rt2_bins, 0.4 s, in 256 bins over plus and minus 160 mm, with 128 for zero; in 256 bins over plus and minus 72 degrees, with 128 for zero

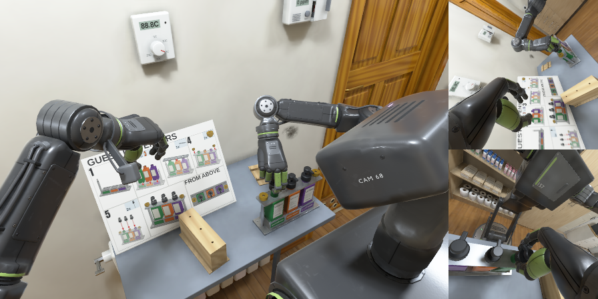R 405 -112 1066, 0 1 -100, -93 37 1, 24, tips 15 28 123, 24 66 125, 6 68 125, -10 43 56, -22 42 51. L 442 223 1268, 43 0 -90, -30 94 -14, 31, tips 15 -24 124, 24 -70 125, 6 -70 125, -10 -40 66, -21 -39 60. Base. Camera -63 295 1625, 73 -37 -58, -48 -87 -4

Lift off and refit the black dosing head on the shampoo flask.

0 128 128 127 128 128 117 231 128 128 128 128 128 128 128 128 128 128 128 128 128 128 128 128 128 128 128 128 128 171 128 128 128 128 128 128 128 128 128 128 128 128 128 128 128 128 128 128
